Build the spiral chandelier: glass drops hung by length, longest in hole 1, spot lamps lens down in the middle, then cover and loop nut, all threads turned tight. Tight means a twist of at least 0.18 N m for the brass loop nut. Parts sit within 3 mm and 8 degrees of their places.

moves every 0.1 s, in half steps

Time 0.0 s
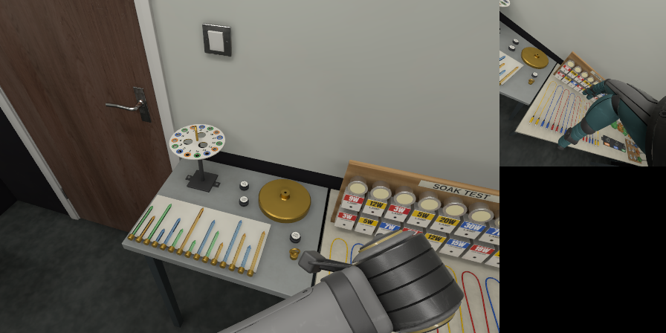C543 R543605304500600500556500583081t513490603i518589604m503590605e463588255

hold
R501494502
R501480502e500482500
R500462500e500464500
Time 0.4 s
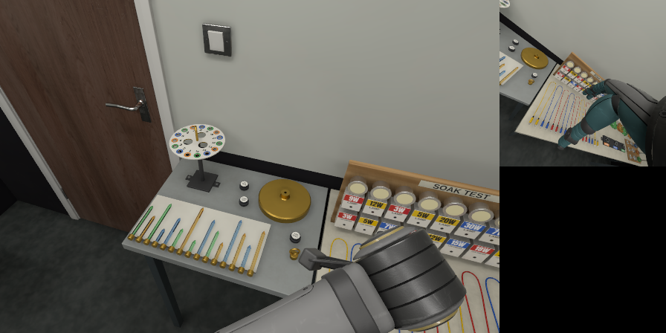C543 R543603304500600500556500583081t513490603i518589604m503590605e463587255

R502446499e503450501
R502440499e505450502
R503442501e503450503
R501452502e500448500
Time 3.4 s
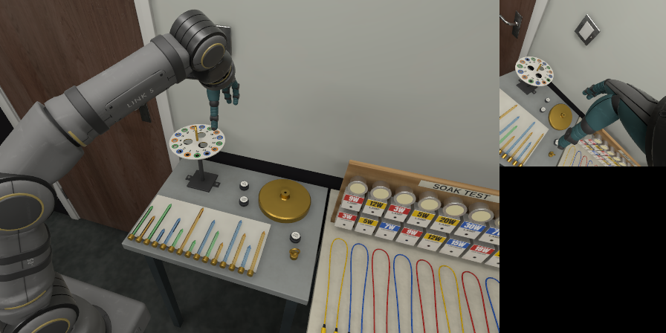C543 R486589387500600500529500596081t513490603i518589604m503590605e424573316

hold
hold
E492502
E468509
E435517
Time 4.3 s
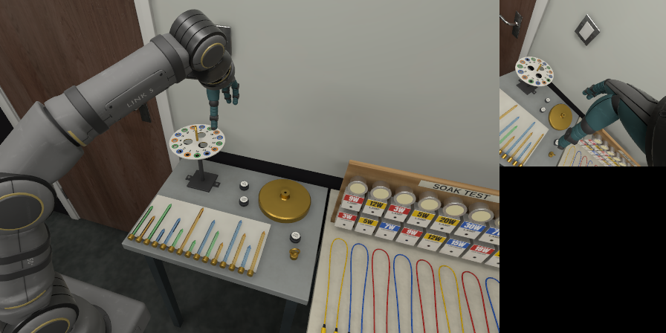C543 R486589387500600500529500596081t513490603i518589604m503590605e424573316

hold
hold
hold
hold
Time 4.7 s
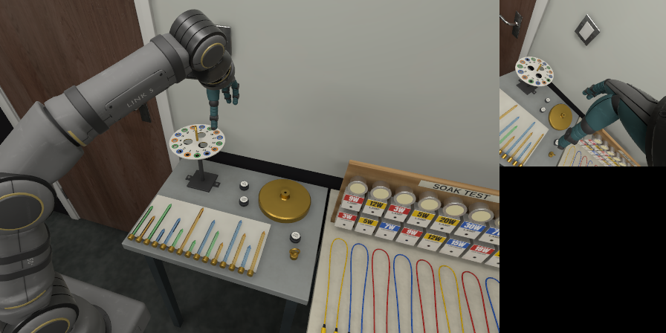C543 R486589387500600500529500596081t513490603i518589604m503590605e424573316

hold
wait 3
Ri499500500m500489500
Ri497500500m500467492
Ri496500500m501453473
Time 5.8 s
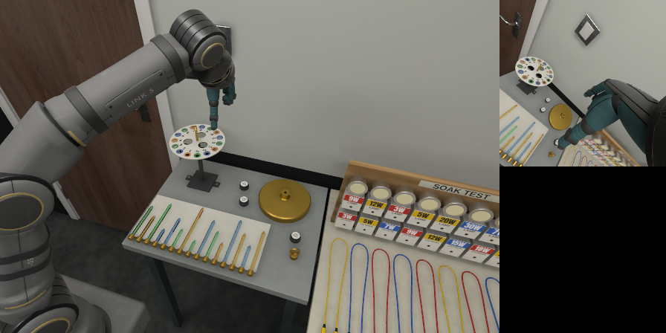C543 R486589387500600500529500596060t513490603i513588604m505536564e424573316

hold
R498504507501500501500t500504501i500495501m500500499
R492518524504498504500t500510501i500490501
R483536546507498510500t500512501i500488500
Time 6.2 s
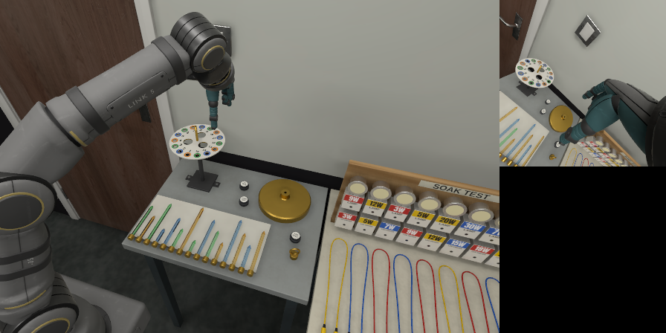C543 R485591389499600502529499596049t513496605i513579606m505537562e424573316

R473556568511496515500t500513500
R461572585513498518500t500512500i500492499
R451586591515500522500t500512500i500489500
R441594593515504525500t500512500i500487500
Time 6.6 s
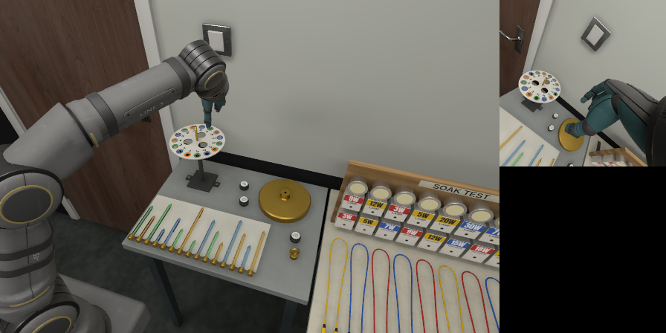C543 R477604404487599509528495596028t513511605i513567605m505537562e425573319

R433598589513508523500t500510500i500488500
R426600585512510525500t500508500i500495500
R421602576510512523500t500502500i500496500
R417602569508514523500t500503500i500497500
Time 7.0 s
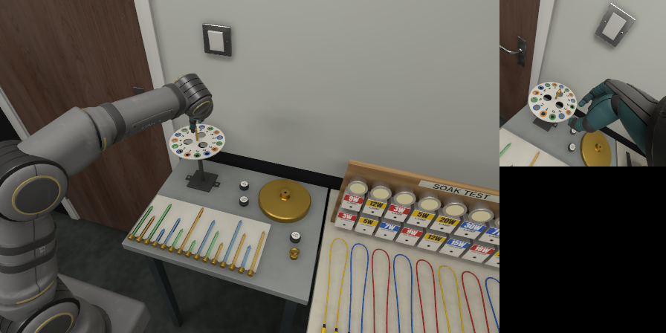C543 R463622419473595517535493593016t513519605i513558605m505536562e424574322

R410602562506518521500t500502499
R403600554505520520500t501515496i502486496m500500498
R398598546506524519500t500501500i500499500m499500500
R392596537506526519500t501512497i502489496m500500499
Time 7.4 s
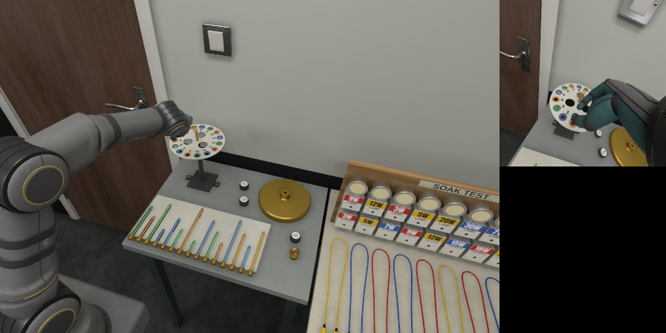C543 R445640429464590524548495588005t513526603i514551604m505536561e422575325

R389596527506528519500t499495502i498506502m500500501
R383594518505532517500
R381590507506536516500i498508502
R381584495509542516500
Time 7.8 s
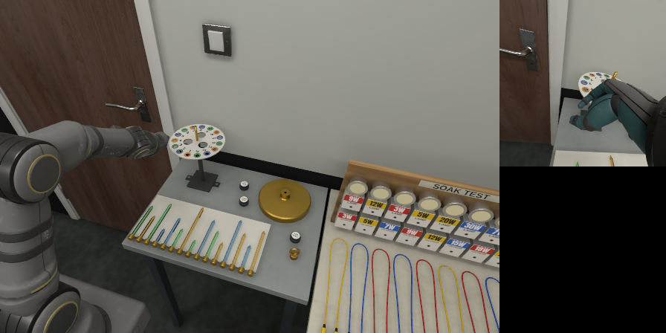C543 R424657432461585535565499576010t513523605i513555605m505537562e418575329

R386582480511548515500t500499500
R395578463510556510500
R412574443508562506500
R429570424504566502500e456516529
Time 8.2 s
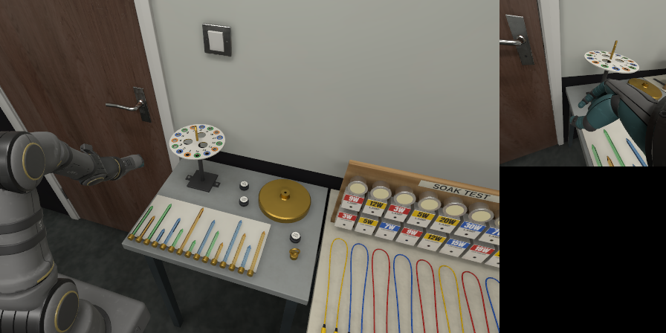C543 R406671425470580553587500549011t513523605i512556605m505537562e410577334

R451564406502568496500
R469560395498568489500
R482554386494566484500
R491550381489562480500
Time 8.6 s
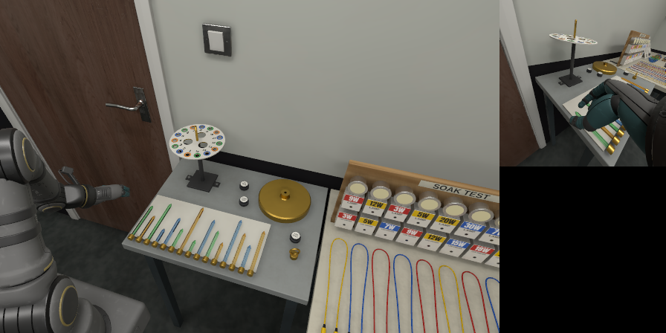C543 R401680409495581559599495515011t513523605i512556605m505537562e402581339

R498548377487558477500
R500548383485554475500
R503548397485548478500
R504550422488538481500
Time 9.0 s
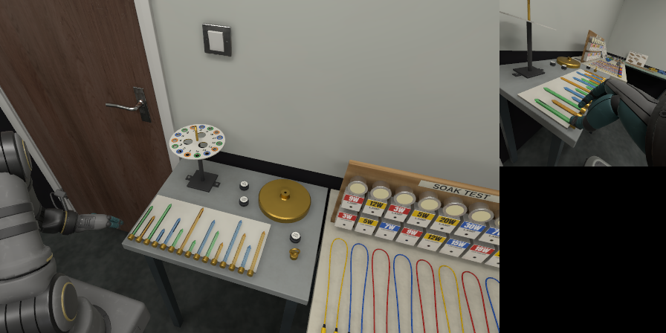C543 R401690386528584547596480480011t513523605i512556605m505537562e394587346

R508550452491526487500
R508544476495516491500
R506530492497508497500
R504516499
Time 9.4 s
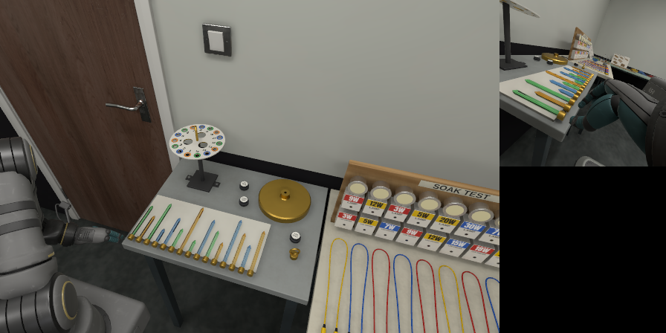C543 R403697381537583541592474471011t513523605i512556605m505537562e390595352

hold
hold
R501500501
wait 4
R503500500
hold
R504498499
hold
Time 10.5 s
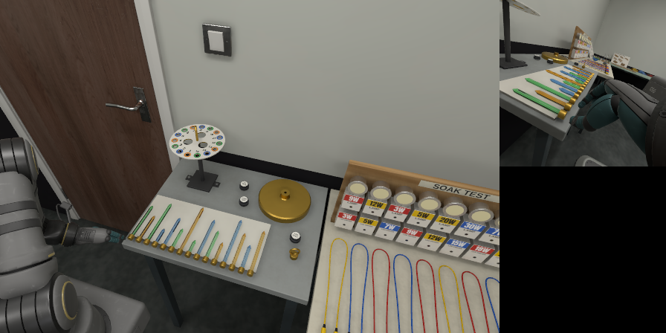C543 R403698381536584541592474471011t513523605i512556605m505537562e390596352

R503498500
hold
hold
R510508507509498498500
R519516515517494495500
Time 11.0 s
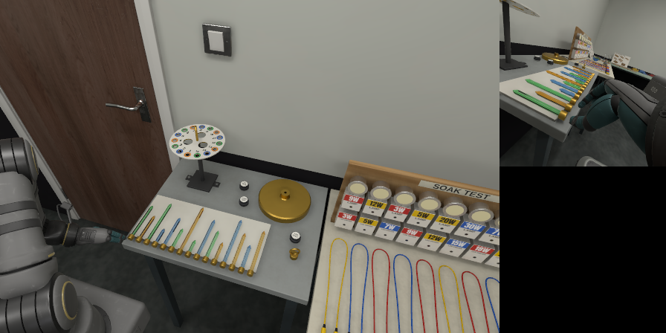C543 R404698382537582544592474471011t513523605i512556605m505537562e390596353

R523528519523492492500
R522534521523492492500
R515534519517494495500
R509530516
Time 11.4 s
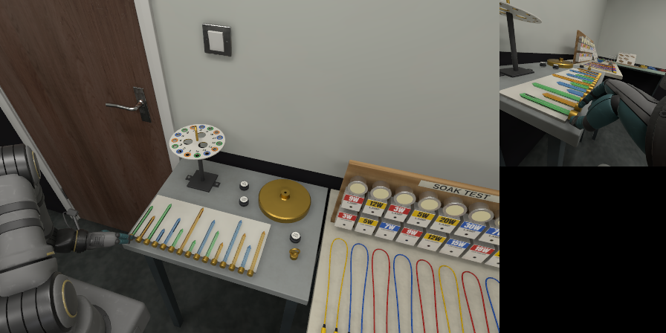C543 R407704386538574555592474472011t513523605i512556605m505537562e386603356

R504522510
R501516507
hold
hold
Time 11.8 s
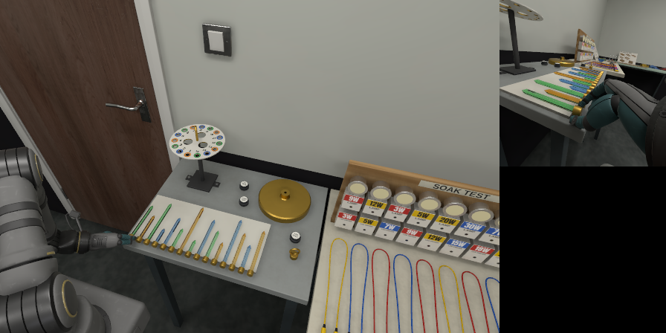C543 R407707387538574555592474472011t513523604i512556605m505537562e386606357

hold
Rt500503500i500498500
Rt500505500i501495500
hold
Rt500504500i500497500
Rt500505498i500494498
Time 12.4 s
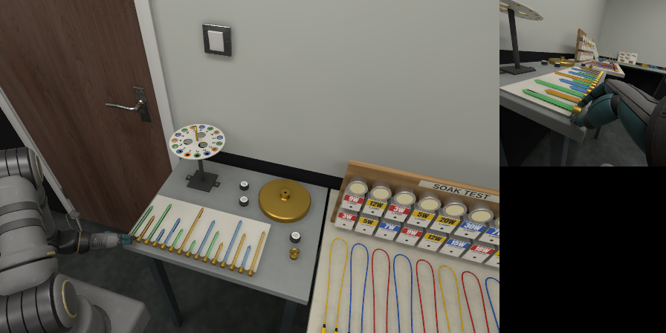C543 R407707387538574555592474472006t513526605i513554606m505536562e386606357

Rt501517494i502483494m500500498
Rt503526488i505473487m500500497
Rt503528487i505472486
Rt503528487i506472486m500500497
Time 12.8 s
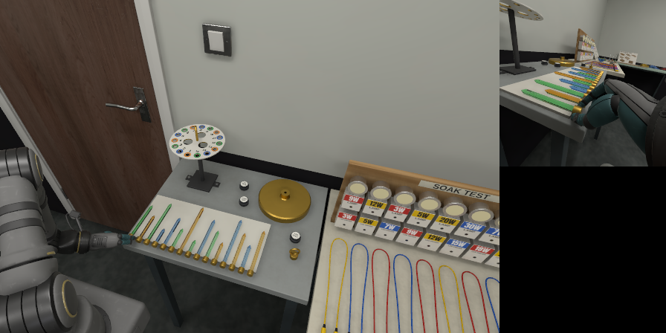C543 R407707387538574555592474472003t513528604i514552605m505537560e386606357

hold
Rm500500497
hold
hold
Rm499497497
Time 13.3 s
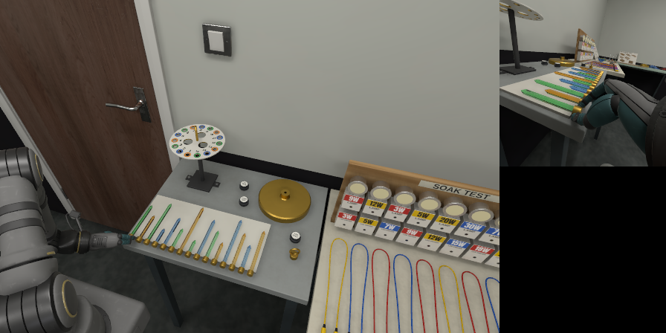C543 R407707387538574555592474472003t513528604i513552605m505537556e386606357

hold
hold
hold
hold
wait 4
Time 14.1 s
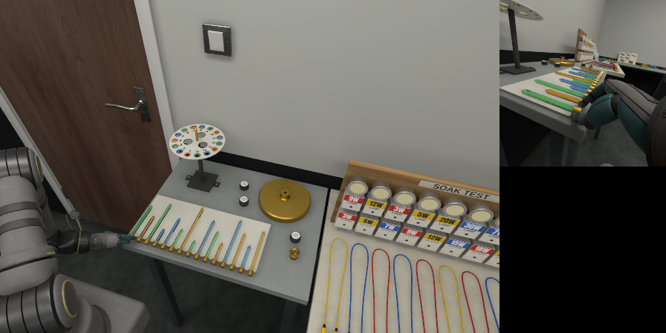C543 R407707387538574555592474472002t513528604i513552605m504534554e386606357

R500492500
R500484500
R503474500
R504466502
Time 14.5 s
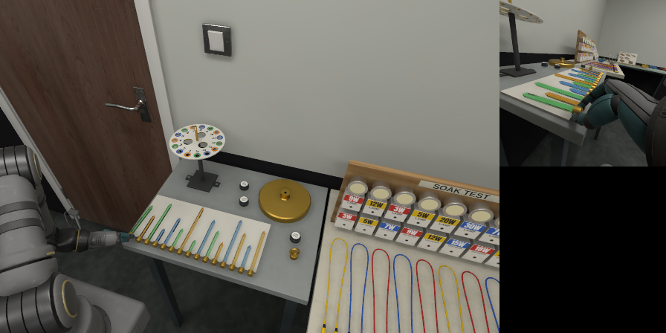C543 R407704387538574555592474472002t513528604i513552605m504534554e386604356

R505450512499494501500
R506436524496486501500
R508436544494476503500
R510446561490468504500
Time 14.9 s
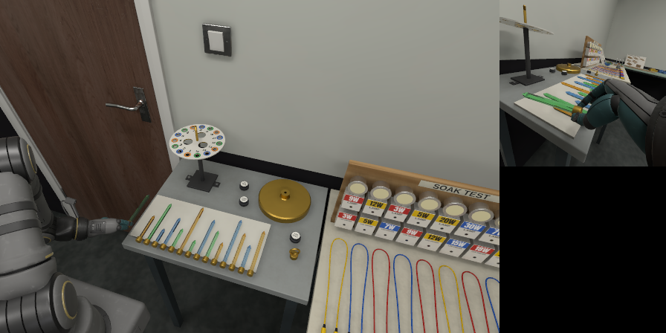C543 R408693392531576557595475482002t513528604i513552605m504534554e390595351

R511458583487456504500
R510464597484448504500
R507466605484442501500
R504466608483440499500
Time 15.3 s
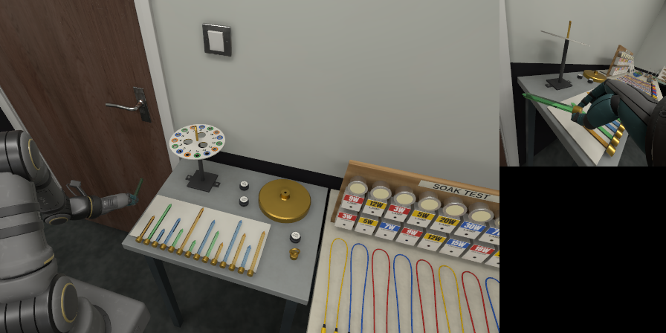C543 R408688407515582556597476510002t513528604i513552605m504534554e397588347

R504464605485438495500
R504460602485438492500
R507454599486438488500
R509450598489440485500
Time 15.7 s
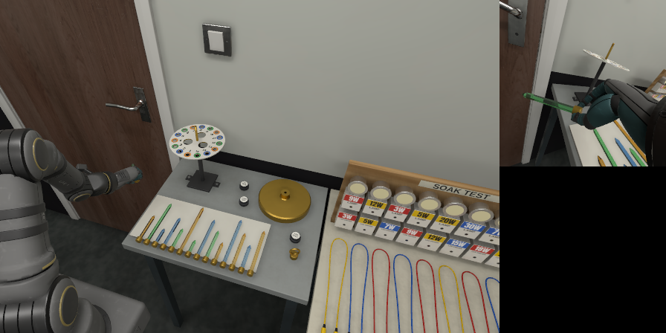C543 R408680427497587549582474551002t513528604i513552605m504534554e403585345

R512444592491440481500
R515438587491440478500
R521432581493442474500
R525428577494444470500
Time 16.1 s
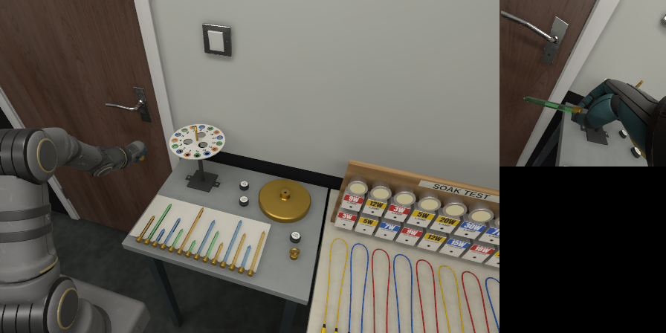C543 R411670442493591542554468578002t513528604i513552605m504534554e407583344

R527424570496446469500
R531420564496448466500
R535416555496450463500
R538414550497452459500
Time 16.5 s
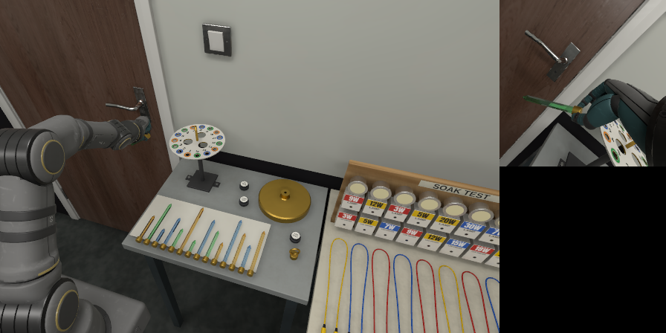C543 R416655454501593538518463591002t513528604i513552605m504534554e410583344

R541412541497454456500
R544412536496458455500
R545412532496460452500
R547412524498464450500
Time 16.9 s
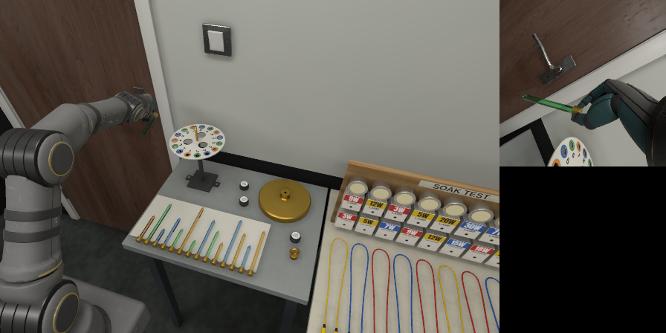C543 R424640460518591538483465592002t513528604i513552605m504534554e414583344

R549412520496466449500
R552414515496470446500
R553418511495472442500
R553426508495476442500
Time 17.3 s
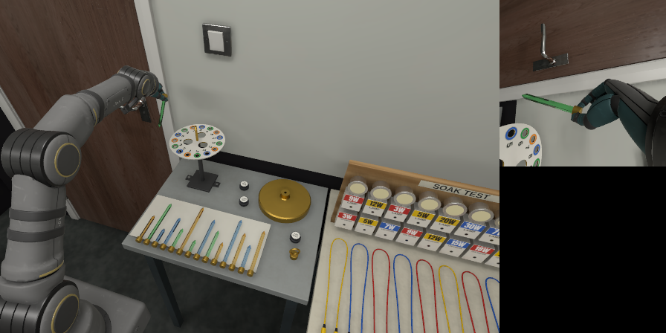C543 R434624463540582541456478587002t513528604i513552605m504534554e416584344

R553442508495480439500
R549464509494482440500
R535496508496488455500
R521522505498492472500
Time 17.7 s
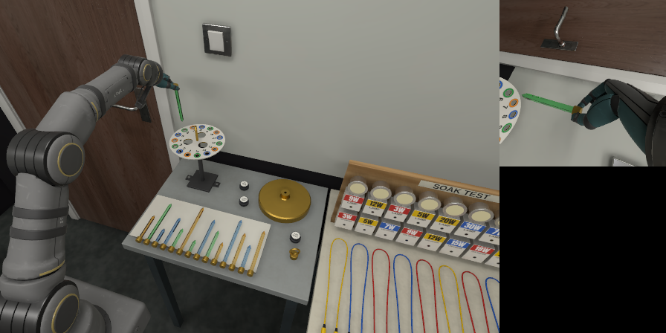C543 R443619464561566544443498582002t513528604i513552605m504534554e416586346

R510528502
R506520500
R503508500499500499500
hold
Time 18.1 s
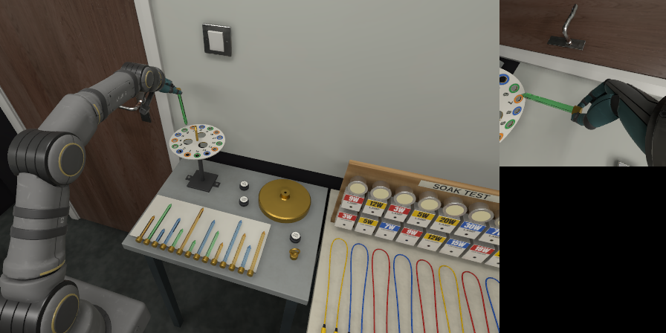C543 R444622465563564544442500582002t513528604i513552605m504534554e416586347

hold
hold
hold
R501500499500500506500
R504500499498500510500
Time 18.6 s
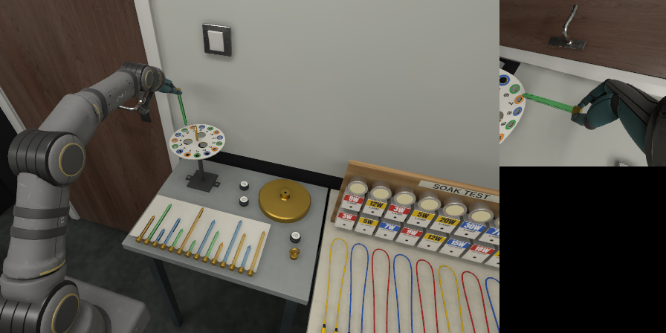C543 R443623465562565544442500582002t513528604i513552605m504534554e416586347

R504504499497500511500
R504510499495500510500
R501516499
R501522499
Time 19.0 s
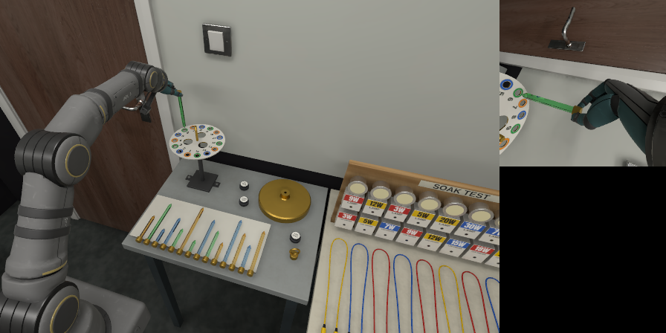C543 R444625464558569542442498582002t513528604i513552605m504534554e418587347

R501530499
R503540500
R501560499
R500578500
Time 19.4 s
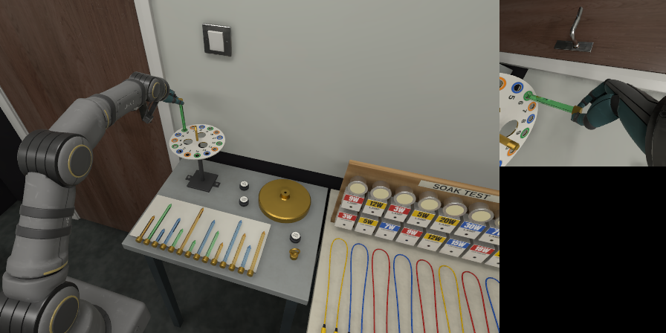C543 R444631464558569542442498582002t513528604i513552605m504534554e419588348

R501596499
R503604500
R501600499
R501586499
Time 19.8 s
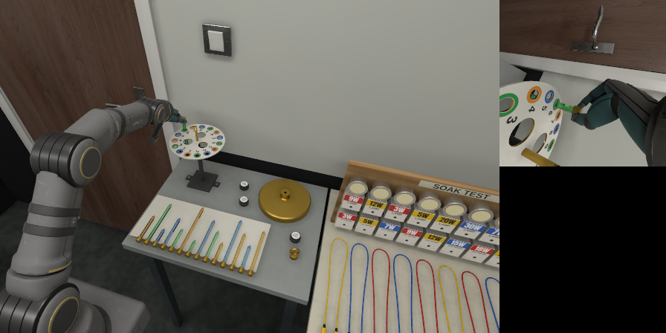C543 R444649464558569542442498582002t513528604i513552605m504534554e421591351

R501562499
R501540499
R500520500
hold
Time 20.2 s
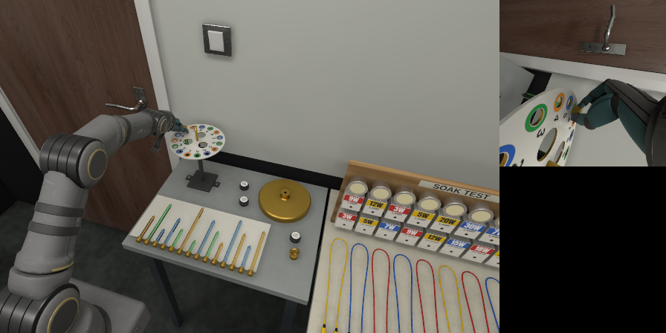C543 R444658464558569542442498582002t513528604i513552605m504534554e422593353

hold
R501500499
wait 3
Rt502515495i503485495
Rt501500500i500499500
Rt500499500i500501500
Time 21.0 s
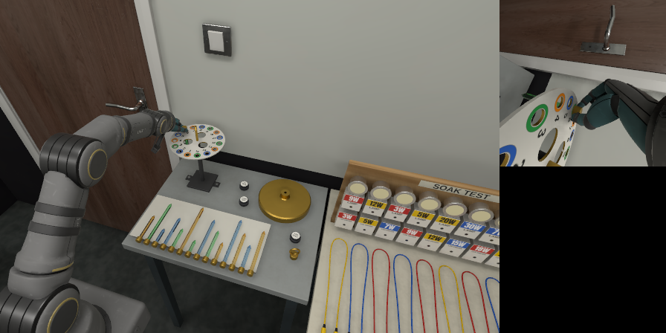C543 R444658464558569543442498582003t513527604i513553605m504534554e422594353

Rt500499500i500501500
Rt500499500i500501500
Rt500498500i500502500
Rt500497499i500502499
hold
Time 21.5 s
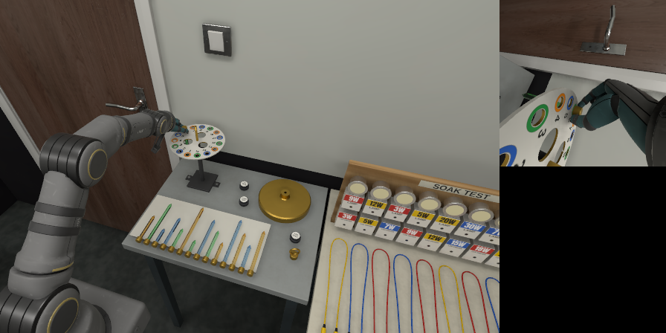C543 R444658464558569542442498582007t512525604i513555605m504534554e422594353

Ri500499500
hold
Rt501499501i500499501m500501503
R500496500t500499501m501501504
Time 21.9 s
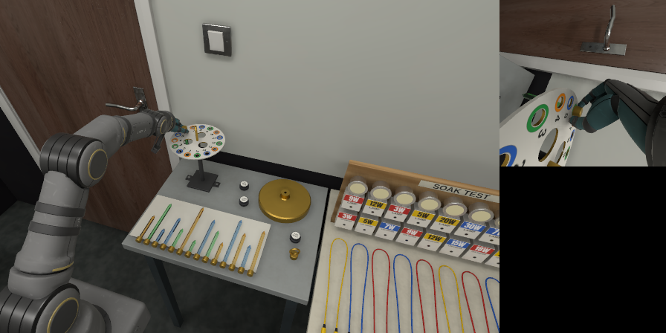C543 R444658464558569542442498582009t513523604i513555606m504534555e422594353

R503490500i500501500
R503480500m500501503
R500468497506504503500m500501503
R498460491515514511500m500501503
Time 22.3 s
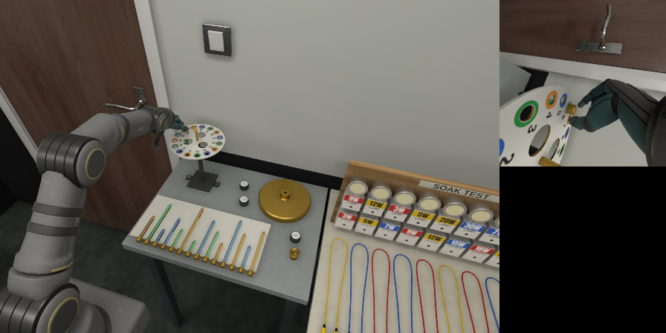C543 R444655464558569543443496582011t512522604i513556605m505535559e422593352

R492456480525522518500m500501503
R487458466529528522500m500501503
R479466448531534528500e464454455
R472476428533540532500e460452445
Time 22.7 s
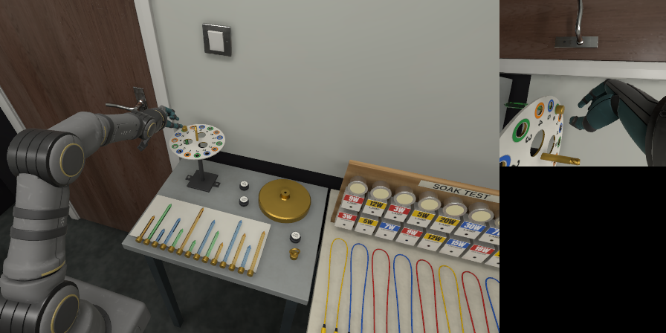C543 R441648458556570545461474588012t512522604i513556605m505536562e417586346

R468490412533546535500e461454440
R466504401531548537500
R463518398530550538500
R463530395527550538500
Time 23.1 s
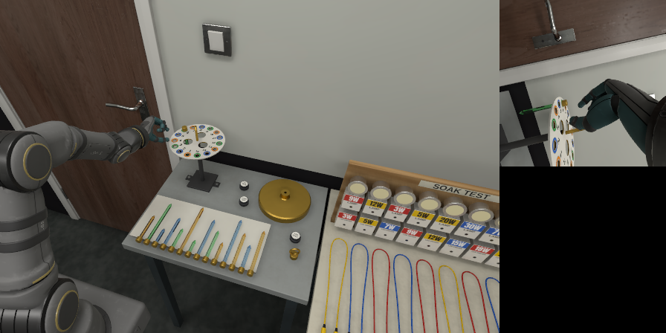C543 R434649440552573544496451587012t512522604i513556605m505536562e411578336

R462542397525548536500
R460550398524548535500
R461556399523550533500
R461560402521550535500
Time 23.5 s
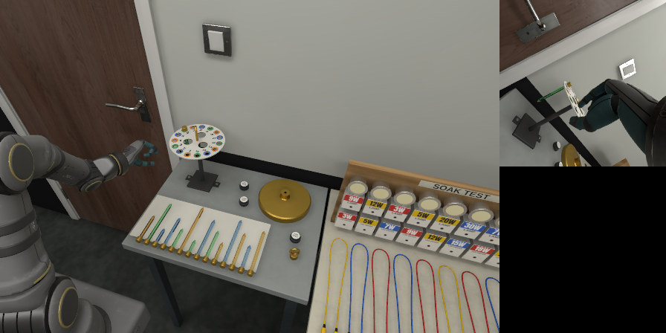C543 R427657422548578540533441574012t512522604i513556605m505536562e407576332

R463566404520550533500
R463568407520550533500
R464572408521552532500
R464572411521552532500
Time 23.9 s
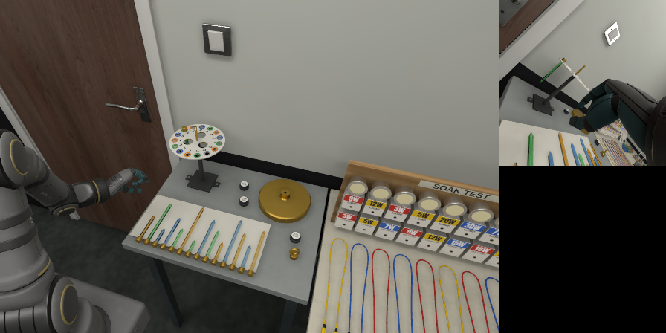C543 R420670405543582537565443551012t512522604i513556605m505536562e402578335

R465574412521552532500
R464574414523554531500
R466574417526554531500
R466572419526556531500
